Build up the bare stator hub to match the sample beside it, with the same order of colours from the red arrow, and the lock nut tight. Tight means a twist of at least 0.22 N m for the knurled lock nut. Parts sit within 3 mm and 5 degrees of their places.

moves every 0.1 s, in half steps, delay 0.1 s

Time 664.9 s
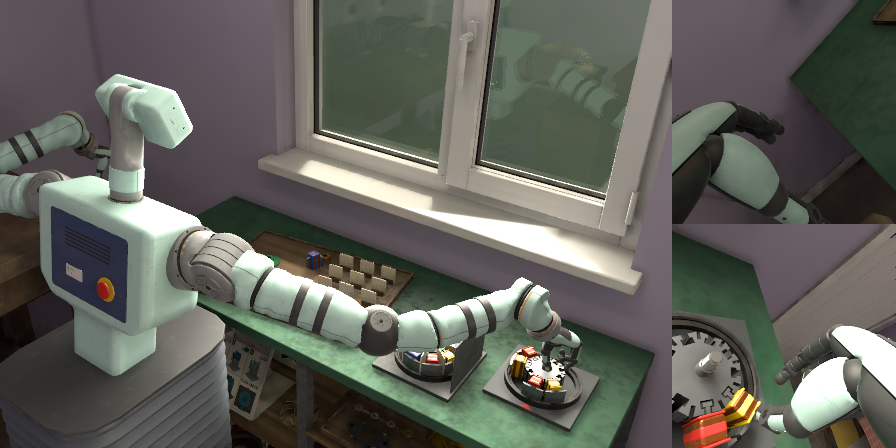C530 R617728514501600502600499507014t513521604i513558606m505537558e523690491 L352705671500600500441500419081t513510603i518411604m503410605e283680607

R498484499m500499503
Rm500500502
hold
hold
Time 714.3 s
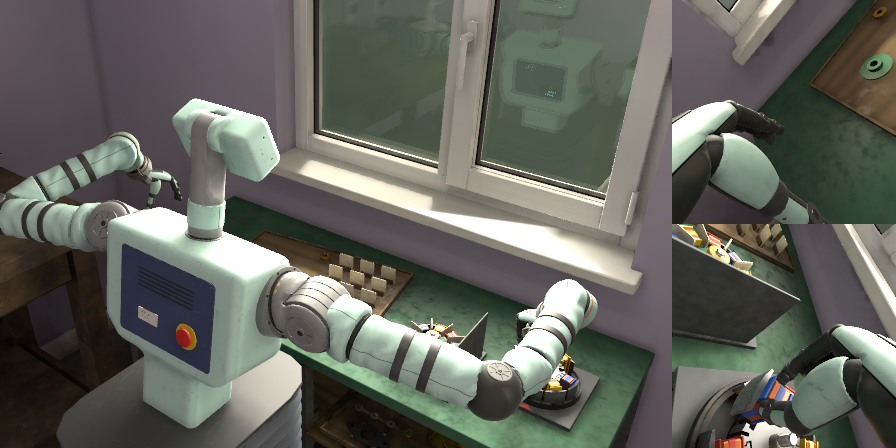C530 R602728524500600500477500597008t513525604i513554605m505538553e563686446 L395705636500600500442500419081t513510603i518411604m503410605e326679572

R498504499
R498504499501500498500
R498504499
R497504497501500498500
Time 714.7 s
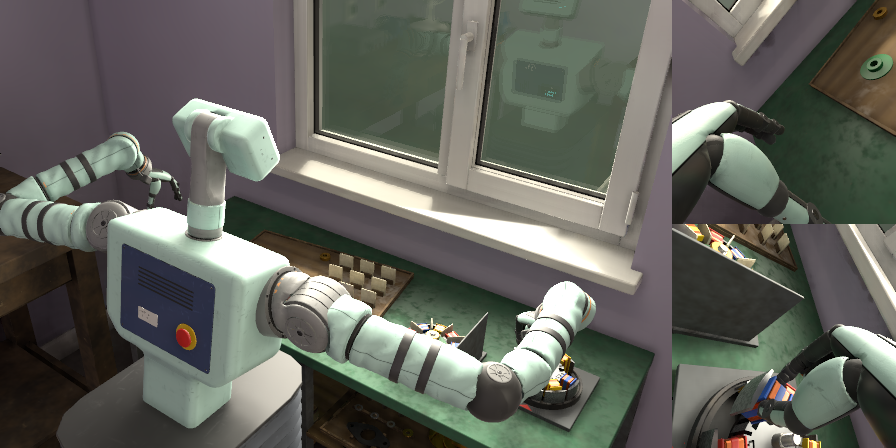C530 R602730524502600501477500597008t513525604i513554605m505538553e563687446 L395705636500600500442500419081t513510603i518411604m503410605e326679572

R497504497501500498500
R498506499501500498500
R498506499501500498500
R498506499
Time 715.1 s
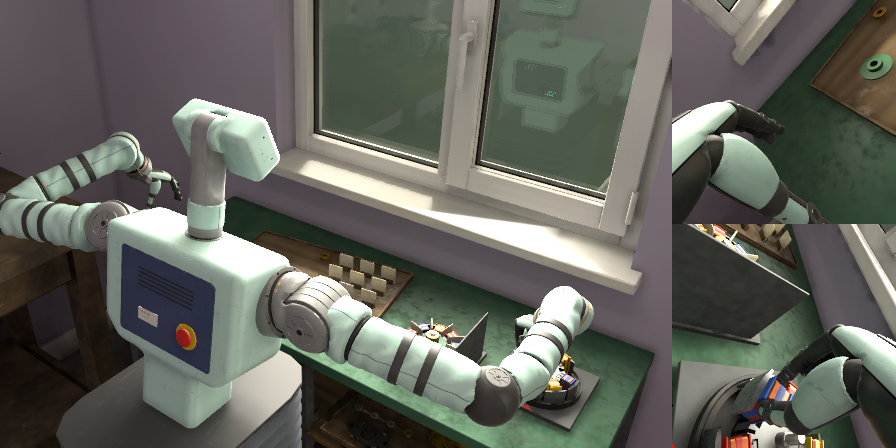C530 R602732524503600502477499597008t513525604i513554605m505538553e562688445 L395705636500600500442500419081t513510603i518411604m503410605e326679572

R498506499
R498508499
R500508498
R500506498
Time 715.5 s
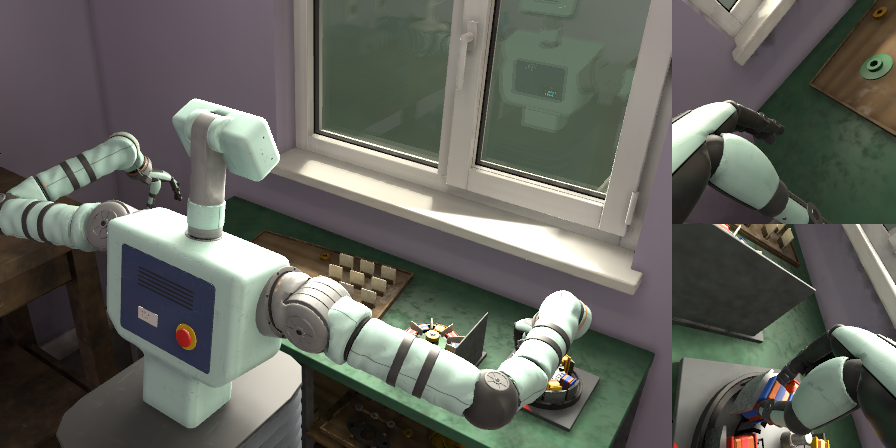C530 R602734524503600502477499597008t513525604i513554605m505538553e562690445 L395705636500600500442500419081t513510603i518411604m503410605e326679572

R498506499
R498508499
R498508499
R500506498
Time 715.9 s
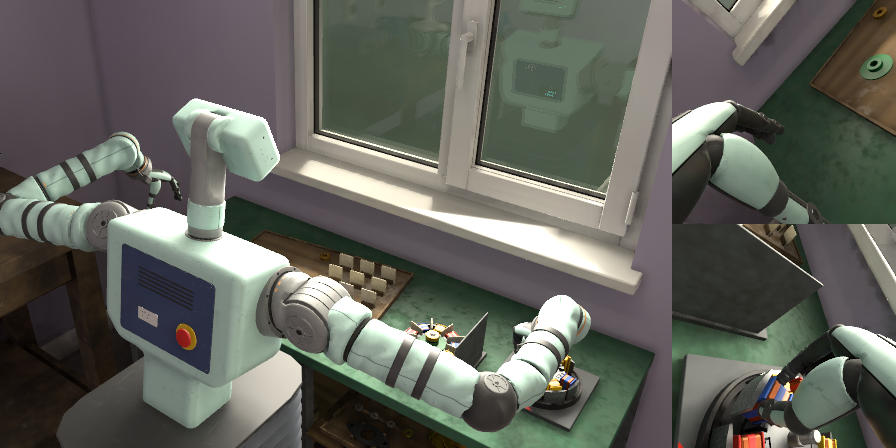C530 R602737524503600502477499597008t513525604i513554605m505538553e562691445 L395705636500600500442500419081t513510603i518411604m503410605e326679572

R500506498
R498506500
R498506500
R498506499
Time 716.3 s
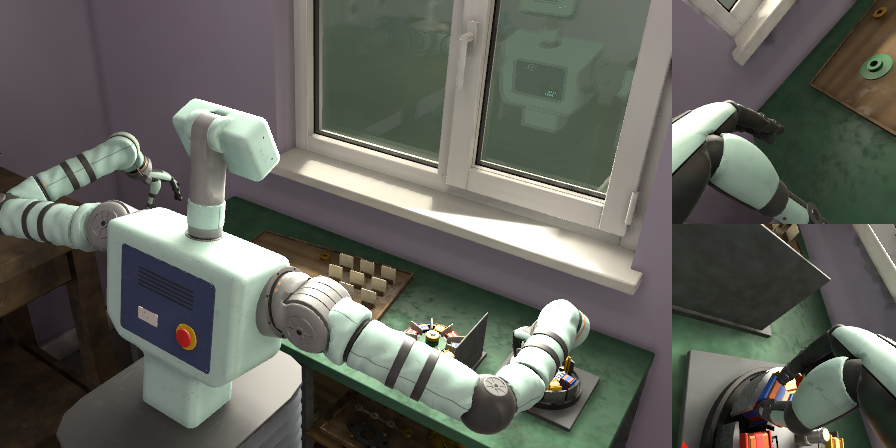C530 R602739524503600502477499597008t513525604i513554605m505538553e562692446 L395705636500600500442500419081t513510603i518411604m503410605e326679572

R498508499
R500508498
R500506498
R498506499
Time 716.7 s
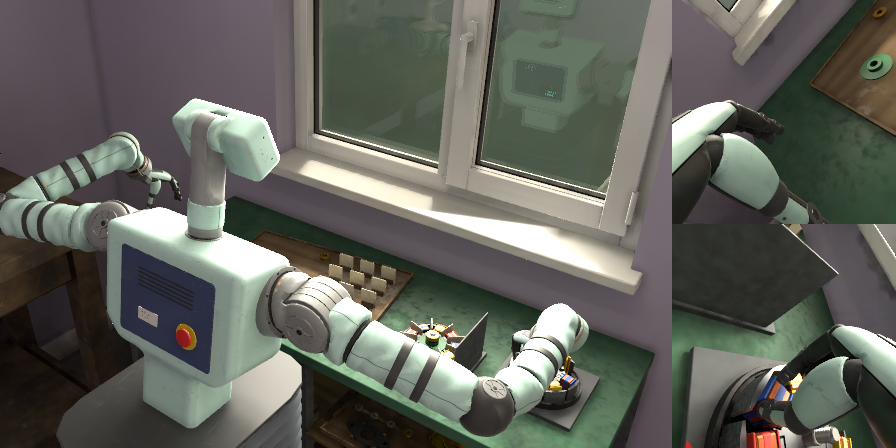C530 R602742524503600502477499597008t513525604i513554605m505538553e561694446 L395705636500600500442500419081t513510603i518411604m503410605e326679572

R498504499
R498500499
hold
hold
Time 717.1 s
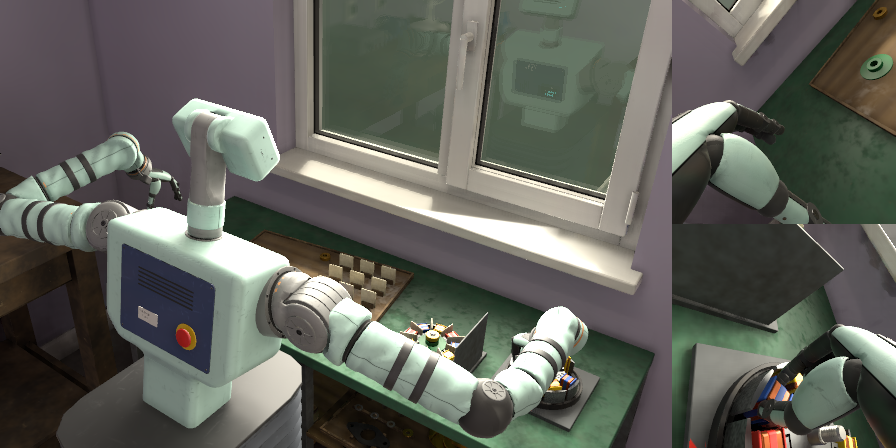C530 R602743524504600502477499597008t512525604i513554605m505538553e561695446 L395705636500600500442500419081t513510603i518411604m503410605e326679572

R498500499500502500500t501513496i502487496
Rt501500500i500499500
Rt500499500i500501500
R498498499500498500500t500499500i500501500
Rt500499500i500502500
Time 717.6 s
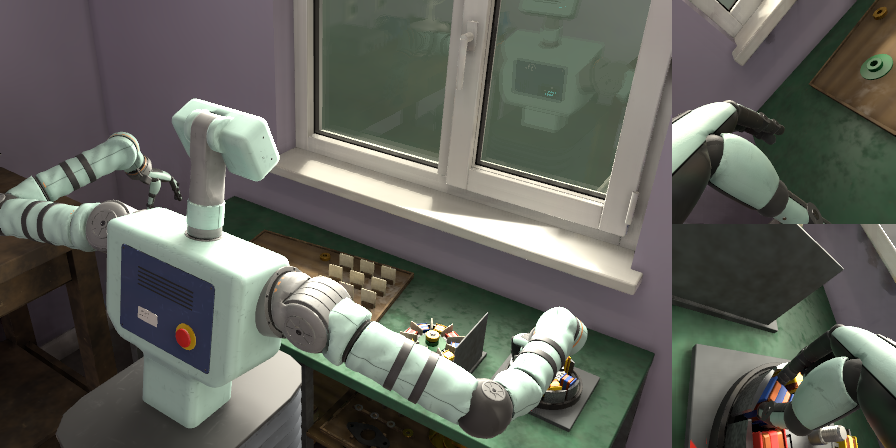C530 R602743524503600502478499598011t512523604i512556605m505538553e561695446 L395705636500600500442500419081t513510603i518411604m503410605e326679572

R500494500
R500478498t501499500
R498458499i500499500
R494442501i500499500
